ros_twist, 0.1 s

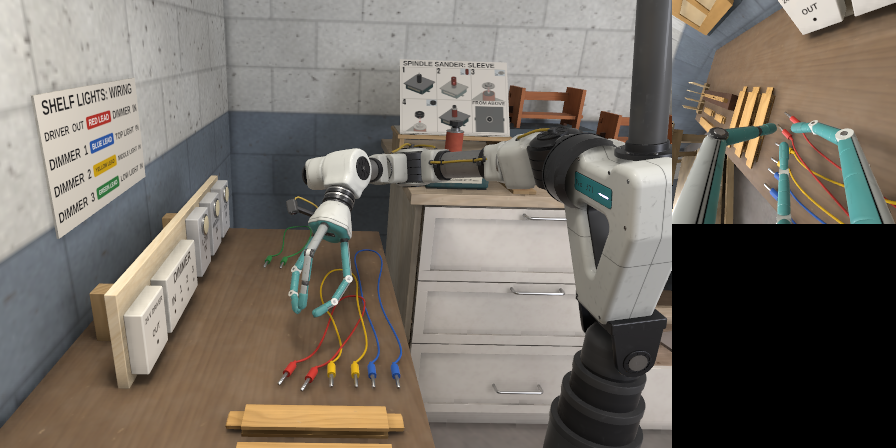R 573 11 99, 25 69 -67, -24 -63 -74, 26, tips 0 -19 200, 17 10 200, -17 10 200. Base. Camera 542 757 529, -2 -94 -35, -100 1 3

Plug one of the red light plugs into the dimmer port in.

twist: {linear: {x: 0.002, y: -0.002, z: -0.047}, angular: {x: 0.00, y: 0.00, z: 0.00}}
gripper: {position: 0.026}
thumb: {thumb_x: 0.000, thumb_y: 0.000, thumb_z: 0.000}
index: {index_x: 0.000, index_y: 0.000, index_z: 0.000}
middle: {middle_x: 0.000, middle_y: 0.000, middle_z: 0.000}
cmd_vel: {linear: {x: 0.000, y: 0.000}, angular: {z: 0.00}}
